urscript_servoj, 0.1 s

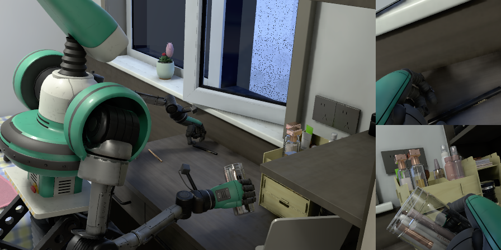R joints -15 12 -12 118 101 26 -45, 501 -187 94, 86 32 -39, 49 -71 51, 28, tips 15 21 123, 21 68 124, 5 59 124, -12 64 121, -27 78 108. L joints 74 44 -83 63 63 -36 49, 684 291 20, 6 -25 -97, -97 -25 1, 15, tips 17 -26 106, 17 -68 108, 6 -43 74, -10 -40 66, -21 -39 59. Torso joints 229. Base. Camera -364 -1079 781, 55 75 -37, 82 -58 3
servoj([-0.2654, 0.2128, -0.2175, 2.0552, 1.7574, 0.4602, -0.7841]) # right
rq_move(181) # right
set_thumb([0.015, 0.021, 0.123]) # right
set_index([0.021, 0.068, 0.124]) # right
set_middle([0.005, 0.059, 0.124]) # right
set_ring([-0.012, 0.064, 0.121]) # right
set_little([-0.027, 0.078, 0.108]) # right
servoj([1.2921, 0.7664, -1.4531, 1.0916, 1.0983, -0.6290, 0.8546]) # left
rq_move(216) # left
set_thumb([0.017, -0.026, 0.106]) # left
set_index([0.017, -0.068, 0.108]) # left
set_middle([0.006, -0.043, 0.074]) # left
set_ring([-0.010, -0.040, 0.066]) # left
set_little([-0.021, -0.039, 0.059]) # left
set_torso([0.229])
set_base([0.000, 0.000, 0.0000])

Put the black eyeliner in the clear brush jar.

servoj([-0.2656, 0.2130, -0.2175, 2.0560, 1.7605, 0.4605, -0.7876]) # right
rq_move(221) # right
set_thumb([0.016, 0.049, 0.116]) # right
set_index([0.021, 0.052, 0.120]) # right
set_middle([0.005, 0.050, 0.121]) # right
set_ring([-0.012, 0.058, 0.119]) # right
set_little([-0.027, 0.075, 0.108]) # right
servoj([1.2874, 0.7558, -1.4522, 1.0737, 1.1022, -0.6219, 0.8460]) # left
rq_move(215) # left
set_thumb([0.017, -0.026, 0.107]) # left
set_base([0.000, 0.000, -0.0002])
